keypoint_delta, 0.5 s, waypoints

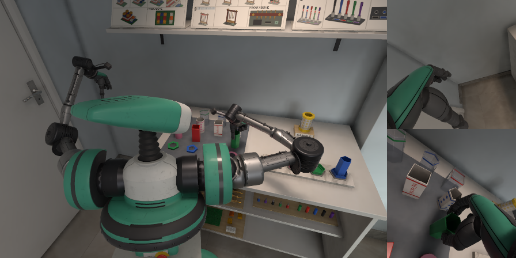R 184 699 893, 0 100 -1, 48 0 88, 38, tips 15 20 124, 24 73 125, 6 73 125, -10 40 65, -21 39 58. L -491 497 1043, 0 100 0, 1 0 -100, 96, tips 15 12 123, 21 -106 124, 4 -106 125, -13 -107 122, -28 -104 102. Base. Camera 784, -3 59 81, 100 5 0

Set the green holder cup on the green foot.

R523478487507500514492500486t501519495i499490498m499490497r500500494l501501496 B500500500
